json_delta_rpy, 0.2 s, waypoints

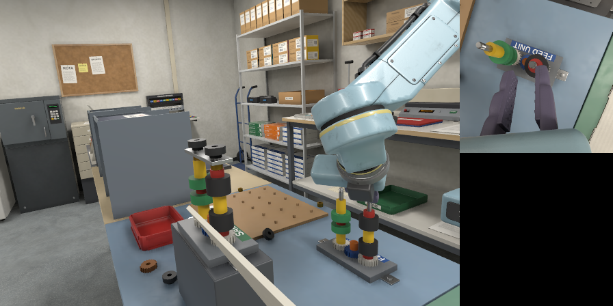R 568 -10 147, -59 -33 -74, -49 87 1, 22. Camera 981 324 344, -42 -88 -22, -89 45 -8

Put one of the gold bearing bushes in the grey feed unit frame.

{"arm": {"position": {"x": -17.2, "y": -41.0, "z": 9.6}, "rotation": {"roll": 2.0, "pitch": -3.8, "yaw": -1.6}}}
